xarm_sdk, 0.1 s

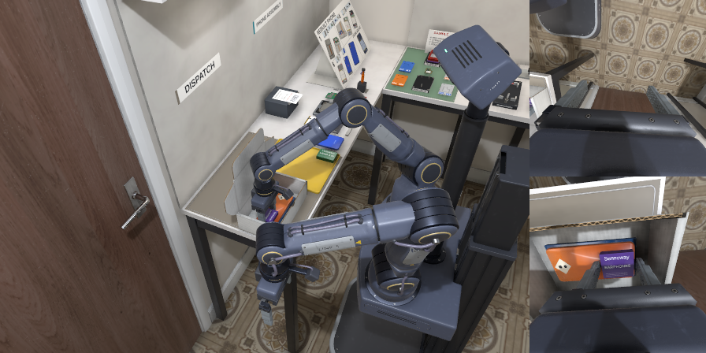R 496 60 34, 0 0 -100, 7 100 0, 65. L 305 422 195, 0 0 -100, 0 100 0, 110. Base. Camera 60 906 1137, 33 -64 -70, -92 -39 -7
right.set_servo_cartesian([496.2, 59.8, 33.8, -179.8, -0.2, 175.8])
right.set_gripper_position(502)
left.set_servo_cartesian([305.0, 422.0, 195.1, -179.9, -0.1, 180.0])
left.set_gripper_position(850)
base.move(0.0, 0.0, 0.0)

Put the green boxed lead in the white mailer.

right.set_servo_cartesian([495.6, 59.2, 47.0, -179.8, -0.2, 175.8])
left.set_servo_cartesian([305.0, 421.9, 195.2, -179.9, -0.1, 180.0])
base.move(0.1, 0.1, 0.0)
